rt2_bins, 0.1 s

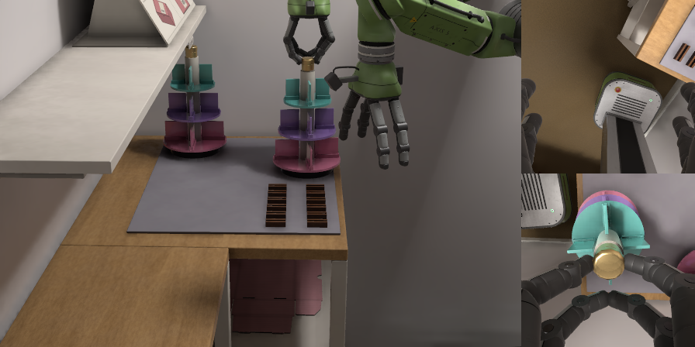R 488 -181 268, 0 1 -100, 100 -5 0, 22, tips 18 -18 145, 18 20 146, -18 5 141, -18 -5 142. L 431 301 232, 0 0 -100, 30 -95 0, 126, tips 18 74 147, 18 -74 147, -18 -74 147, -18 74 147. Base. Camera 694 1625 721, -5 -93 -37, -100 6 -1

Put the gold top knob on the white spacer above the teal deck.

0 126 129 128 128 127 92 241 128 128 128 128 128 128 128 128 128 128 128 128 128 128 128 128 128 128 0 128 128 128 128 128 128 128 128 128 128 128 128 128 128 128
